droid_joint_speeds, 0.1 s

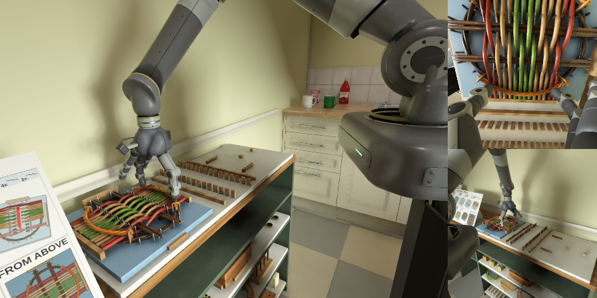R joints 17 46 15 96 -29 46 18, 638 -58 82, 0 0 -100, 92 -40 0, 117, tips 0 -71 176, 30 124 157, 0 69 178, -30 122 159. Torso joints 839. Base. Camera 309 518 390, 20 -93 -31, -98 -20 -4

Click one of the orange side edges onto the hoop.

[0.02, -0.15, 0.03, 0.02, 0.02, 0.15, -0.09, 0.23, 0.000, 0.000, 0.000, 0.000, 0.000, 0.000, 0.000, 0.013, 0.003, 0.000, 0.000, 0.000, 0.002, 0.000, 0.000, 0.00]
